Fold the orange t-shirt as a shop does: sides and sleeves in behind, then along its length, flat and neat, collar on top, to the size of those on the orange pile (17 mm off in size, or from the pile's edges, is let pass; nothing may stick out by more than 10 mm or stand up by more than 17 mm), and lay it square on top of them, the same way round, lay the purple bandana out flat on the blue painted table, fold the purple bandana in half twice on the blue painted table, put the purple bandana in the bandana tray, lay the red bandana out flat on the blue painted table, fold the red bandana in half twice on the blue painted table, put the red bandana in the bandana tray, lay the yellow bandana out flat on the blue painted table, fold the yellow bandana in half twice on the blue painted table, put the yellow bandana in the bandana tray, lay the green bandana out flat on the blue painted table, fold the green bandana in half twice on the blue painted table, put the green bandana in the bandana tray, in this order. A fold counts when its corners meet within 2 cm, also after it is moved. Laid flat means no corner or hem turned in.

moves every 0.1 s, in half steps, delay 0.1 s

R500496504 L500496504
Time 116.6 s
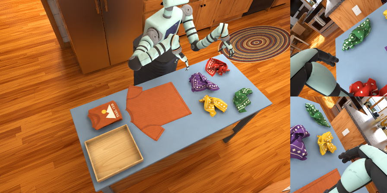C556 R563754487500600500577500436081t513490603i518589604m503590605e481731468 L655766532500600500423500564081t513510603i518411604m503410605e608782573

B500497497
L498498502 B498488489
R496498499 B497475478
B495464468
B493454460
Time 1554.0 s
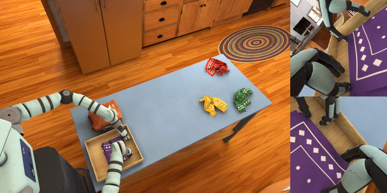C556 R466811341464591481581541542060t512503605i517576605m503576605e450749266 L466814372516598487424520562021t513478604i518445605m504444606e377750411

R500492504i500499500
R502494504
R505496505i500499501 L498500498
R507498507
R509498507 L496498499
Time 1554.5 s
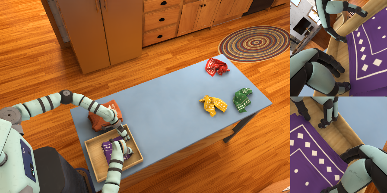C556 R467810342464591480581541542060t512503605i517575605m503576605e450749267 L466814372516598487424520562020t512477604i518445605m504444606e377750411

R511496507
R511496507
R509498507
R507498507
R507496505 Lt501500501
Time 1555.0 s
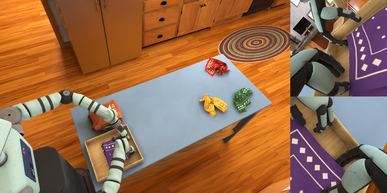C556 R470810344464591480581541542060t512503605i517575606m503576605e450749270 L466814372516598487424520562020t512477604i518445605m504444606e377750412

R504496503
R502494502
R500490500
R500482498 Lt501501500
R500474498 L498498498
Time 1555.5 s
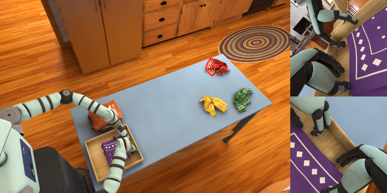C556 R472809345464591481581541542060t512503605i517575606m503576605e450748272 L466814372516598487424520562019t512476605i518445605m504444606e377750412

R498466498
R498464498 L498496498t501502500
R498464498
R498470500 L498498498
R498480500
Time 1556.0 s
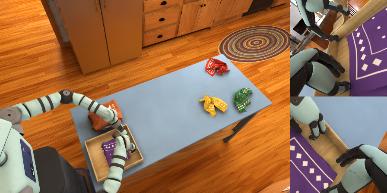C556 R472801345464591481581540542060t512503605i517575606m503576605e451744271 L466814372516598487424520562020t513477605i518445605m504444606e377750412

R498488498 Lt500501500
hold
hold
hold
L498492498
L498486498
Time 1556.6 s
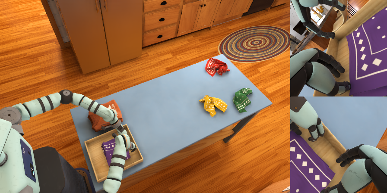C556 R472799345464591481581541542060t512503605i517575606m503576605e451743271 L466814372516598487424520562020t513477604i518445605m504444606e377750412

L498480498
L498474498t500499500
L498468498
L498466498
L498468498
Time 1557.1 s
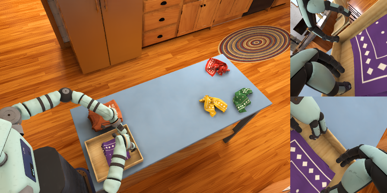C556 R472799345464591481581541542060t512503605i517575606m503576605e451743271 L466809372516598487424520562020t513477605i518445605m504444606e377746413

L498470500
L498478498
L498484498
L498490498
hold
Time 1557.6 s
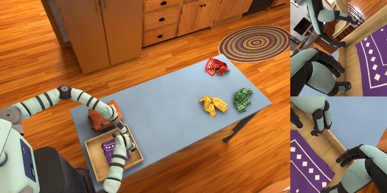C556 R472799345464591481581541542060t512503605i517575606m503576605e451743271 L466803372516598487424520562020t513477604i518445605m504444606e377742415

hold
R498496498502498500500t500495500i500505500m500505500 L496496499
R496496497502492500500 L494498499500498498500
R491496495504486498500m500504500 L490500499
R489496493505482495500 L488500499
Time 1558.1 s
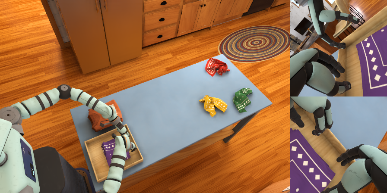C556 R471798345465592480579540546068t512499605i517580606m503580605e451743270 L466803372517598487424521562020t513477604i518445605m504444606e376742415

R487496492505476495500 L486500500
R487494492505472493500 L484502500
R485494492507470493500 L484504502
R485496490509468493500 L482504502498500498500
R483496490509466493500 L482504502
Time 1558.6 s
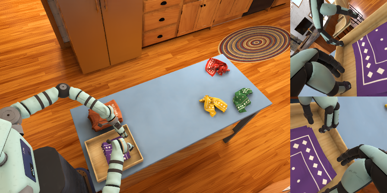C556 R468798343476595479567532567070t512498605i517580606m503581605e452745264 L462804373517598487424521561020t513477604i518445605m504444606e374742417

R483496490507464493500 L482504500
R483494490507466493500 L484506500
R483496492507468495500 L486506500
R485496494508470497500 L488506499500500498500
R483498494506470497500 L490506501e498504500
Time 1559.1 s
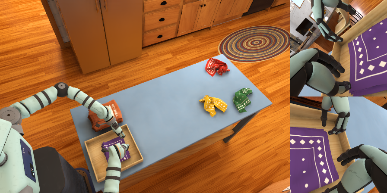C556 R465798341489597480543522587070t512498605i517580606m503581605e451748256 L458806373518597486424522561020t513477604i518445605m504444606e371742420

R480498499504468498500 L494506501
R478500505504466500500 L496506499
R475502511504464501500 L496508499
R471504514502464502500 L498510498
R468504518502462500500 L498510498
